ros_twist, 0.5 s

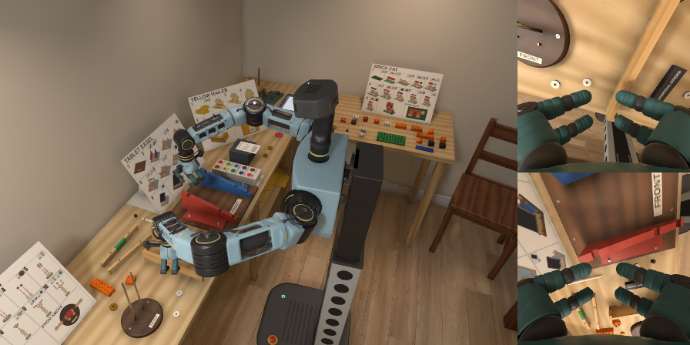R 573 -90 178, 0 0 -100, -93 36 0, 27, tips 19 -21 109, 19 22 109, -19 22 109, -19 -21 109. L 487 268 111, 0 0 -100, 23 -97 0, 26, tips 19 21 109, 19 -21 109, -19 -21 109, -19 22 109. Base. Camera 3 977 1212, 19 -75 -64, -97 -26 1

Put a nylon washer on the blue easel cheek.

right_twist: {linear: {x: 0.000, y: 0.000, z: 0.000}, angular: {x: 0.00, y: 0.00, z: 0.00}}
right_gripper: {position: 0.027}
right_thumb: {thumb_x: 0.000, thumb_y: 0.000, thumb_z: 0.000}
right_index: {index_x: 0.000, index_y: 0.000, index_z: 0.000}
right_middle: {middle_x: 0.000, middle_y: 0.000, middle_z: 0.000}
right_ring: {ring_x: 0.000, ring_y: 0.000, ring_z: 0.000}
left_twist: {linear: {x: 0.000, y: -0.001, z: 0.000}, angular: {x: 0.00, y: 0.00, z: 0.00}}
left_gripper: {position: 0.026}
left_thumb: {thumb_x: 0.000, thumb_y: 0.000, thumb_z: 0.000}
left_index: {index_x: 0.000, index_y: 0.000, index_z: 0.000}
left_middle: {middle_x: 0.000, middle_y: 0.000, middle_z: 0.000}
left_ring: {ring_x: 0.000, ring_y: 0.000, ring_z: 0.000}
cmd_vel: {linear: {x: -0.004, y: -0.036}, angular: {z: 0.327}}
